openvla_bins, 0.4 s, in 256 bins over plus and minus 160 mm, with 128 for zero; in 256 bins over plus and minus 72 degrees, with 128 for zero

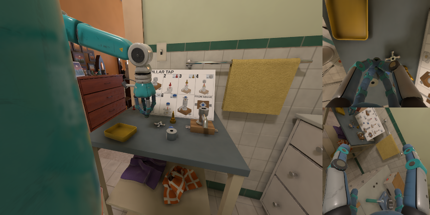R 452 -128 -258, -14 8 99, 97 -17 15, 126, tips 0 -73 123, 72 0 123, 0 72 123, -72 0 123. L -63 17 452, 1 88 47, -41 -42 81, 3, tips 0 8 123, 8 0 123, 0 -8 123, -8 0 123. Head 55 19. Camera 267, 0 -94 -33

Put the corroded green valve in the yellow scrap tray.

128 128 128 128 128 128 255 128 128 128 128 128 128 128 128 128 128 128 128 63 150 127 132 108 116 0 128 128 128 128 128 128 128 128 128 128 128 128 128 128
